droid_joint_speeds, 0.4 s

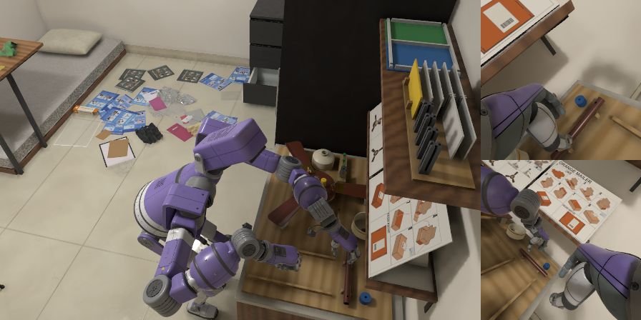R joints 114 91 -51 128 89 -69 26, 452 -301 1061, 20 6 -98, 95 25 21, 20, tips 15 22 124, 15 71 125, 6 43 74, -10 40 66. L joints 112 -3 -67 68 39 -77 45, 643 -140 927, 9 -1 -100, -94 32 -9, 38, tips 15 -20 124, 24 -73 125, 6 -74 125, -10 -40 66. Torso joints 327. Base. Camera 454 -946 2181, -17 69 -71, 97 23 -1

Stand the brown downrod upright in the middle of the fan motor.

[0.00, 0.00, 0.00, 0.00, 0.00, 0.00, 0.00, 0.79, 0.000, 0.000, 0.000, 0.000, 0.000, 0.000, 0.000, 0.000, 0.000, 0.000, 0.000, 0.000, 0.12, -0.32, -0.67, -0.61, -0.12, 0.29, 0.93, 0.60, 0.000, 0.000, 0.000, 0.000, 0.000, 0.000, 0.000, 0.000, 0.000, 0.000, 0.000, 0.000, 0.001, 0.000, 0.000, 0.000]
